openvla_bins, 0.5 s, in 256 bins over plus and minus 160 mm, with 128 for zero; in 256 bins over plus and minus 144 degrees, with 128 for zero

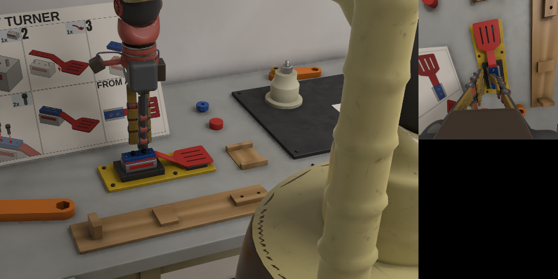R -134 -2 1384, -3 87 49, 26 48 -84, 24. Camera 1594, 3 -86 -51

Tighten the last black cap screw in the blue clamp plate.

131 122 122 128 128 128 30
